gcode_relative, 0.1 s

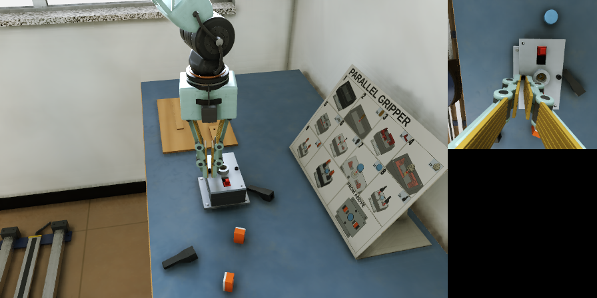R 745 211 100, 0 0 -100, 99 -13 0, 7. Camera 628 -513 710, 16 78 -60, 98 -20 1

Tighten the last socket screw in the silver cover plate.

G91 G1 X-1.1 Y1.1 Z0.0 A-0.1 B-0.2 C-8.2 S0.0
